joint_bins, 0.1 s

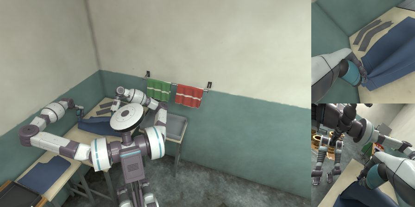R joints 115 27 -57 108 129 -94 -52, 516 39 1047, -12 9 -99, -78 60 15, 0, tips 21 45 154, 31 62 155, 7 61 154. L joints -19 117 54 99 105 -57 -4, 757 379 939, -14 11 -98, -83 54 17, 0, tips 21 -43 154, 29 -63 155, 8 -61 153. Torso joints 290. Base. Camera -724 63 2093, 77 -25 -59, -30 -95 1

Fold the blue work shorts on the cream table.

127 129 128 127 128 127 126 0 128 128 128 128 128 128 128 128 128 127 129 128 127 128 129 128 0 128 128 128 128 128 128 128 128 128 128 128 128 128
